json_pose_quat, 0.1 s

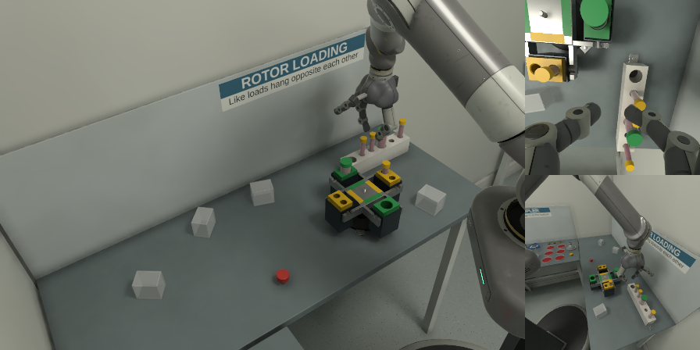R 331 -501 194, 2 -2 -100, 67 -74 3, 30, tips 0 -27 175, 30 122 159, 0 26 178, -30 124 158. Base. Camera 412 621 980, 17 -74 -65, -98 -17 -6
{"arm": {"position": [0.331, -0.501, 0.194], "rotation": [0.013, 0.932, 0.361, 0.004], "gripper": 0.030, "thumb": [0.000, -0.027, 0.175], "index": [0.030, 0.122, 0.159], "middle": [0.000, 0.026, 0.178], "ring": [-0.030, 0.124, 0.158]}, "base": [0.000, 0.000, 0.000]}

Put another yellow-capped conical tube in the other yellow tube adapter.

{"arm": {"position": [0.346, -0.543, 0.179], "rotation": [0.018, 0.932, 0.361, 0.006], "index": [0.030, 0.125, 0.157], "middle": [0.000, 0.025, 0.178], "ring": [-0.030, 0.124, 0.157]}}
